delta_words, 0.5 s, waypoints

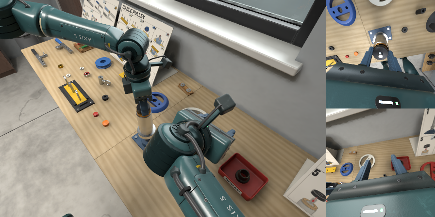R 118 362 262, 56 57 61, 73 2 -69, 58. L -74 435 397, 0 100 0, 25 0 -97, 40. Base. Camera 654, -2 75 66, 100 3 0

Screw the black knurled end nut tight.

R right 0 L left 2 cw 63 close 9 B500500500
